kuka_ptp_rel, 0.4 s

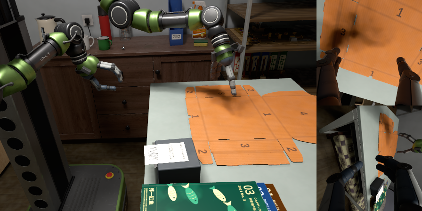R joints -62 -29 136 -10 -100 55, 302 -42 132, 78 7 -62, 61 5 79, 29, tips 0 -24 145, 12 23 146, -12 23 146. L joints -20 41 54 28 -67 117, 715 -39 119, 14 8 -99, 26 -96 -4, 126, tips 0 75 145, 12 -74 147, -12 -74 147. Torso joints 669. Base. Camera 488 -889 526, -3 86 -51, 100 1 -4

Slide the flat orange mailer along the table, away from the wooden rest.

R: PTP_REL {A1 -0.25, A2 -0.03, A3 0.10, A4 -0.03, A5 -0.11, A6 0.23}
R: GRIP(29.8)
L: PTP_REL {A1 -0.02, A2 0.19, A3 -0.17, A4 -0.01, A5 -0.01, A6 0.03}
SET_torso({t1 -35.2})
